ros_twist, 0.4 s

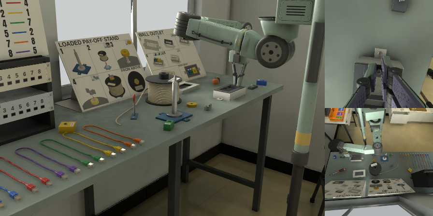R 425 -411 55, 0 0 -100, -99 14 0, 8. Base. Camera 94 1282 464, 37 -88 -31, -92 -39 1

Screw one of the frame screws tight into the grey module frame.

twist: {linear: {x: -0.011, y: 0.009, z: 0.000}, angular: {x: 0.00, y: -0.02, z: -2.24}}
gripper: {position: 0.000}
cmd_vel: {linear: {x: 0.000, y: 0.000}, angular: {z: 0.000}}
